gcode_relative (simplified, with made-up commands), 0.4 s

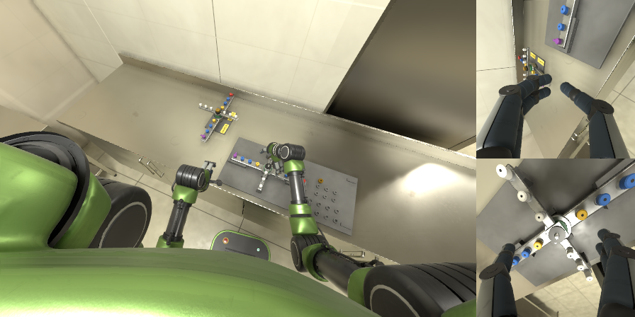R 538 -44 133, 6 4 -100, -66 -75 -7, 126, tips 0 -74 146, 12 72 147, -12 72 147. L 394 220 212, 77 0 -64, -64 0 -77, 13, tips 0 16 145, 12 -14 146, -12 -14 146. Base. Camera 95 16 941, 46 12 -88, 24 -97 0

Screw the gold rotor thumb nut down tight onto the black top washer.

T1 G91 G1 X1.7 Y-25.5 Z4.5 A-0.4 B0.2 C0.8 S107.3
T1 M100 (thumb) 0.0 12.5 -0.4
T1 M100 (index) 0.0 -13.2 -0.1
T1 M100 (middle) 0.0 -12.9 -0.3
T2 G91 G1 X0.0 Y0.0 Z0.0 A0.0 B0.0 C0.0 S13.4
